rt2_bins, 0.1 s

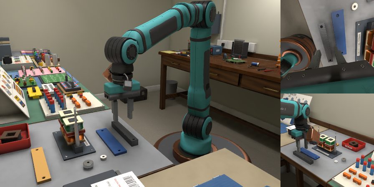R 663 53 71, 0 0 -100, 96 -28 0, 43. Base. Camera 1139 605 390, -68 -67 -31, -70 71 1

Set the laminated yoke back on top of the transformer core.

0 128 128 127 128 128 128 156 128 128 128
